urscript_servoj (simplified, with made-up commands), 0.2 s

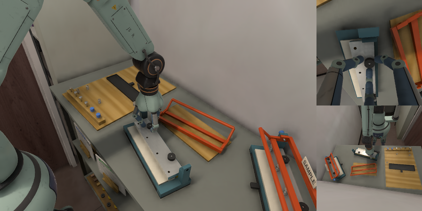R joints 7 29 114 -1 30 40, 440 -59 69, 1 -2 -100, 69 -72 2, 30, tips 0 -24 147, 20 11 147, -20 12 146. Torso joints 304. Base. Camera 97 -504 614, 50 59 -63, 77 -63 3
servoj([0.1183, 0.5109, 1.9919, -0.0156, 0.5269, 0.7023])
rq_move(201)
set_thumb([0.000, -0.024, 0.147])
set_index([0.020, 0.011, 0.147])
set_middle([-0.020, 0.012, 0.146])
set_torso([0.304])
set_base([0.000, 0.000, 0.0000])

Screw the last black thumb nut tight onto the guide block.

servoj([0.1185, 0.5113, 1.9909, -0.0152, 0.5277, 0.7055])
rq_move(217)
set_thumb([0.000, -0.018, 0.147])
set_index([0.015, 0.009, 0.147])
set_middle([-0.016, 0.010, 0.146])
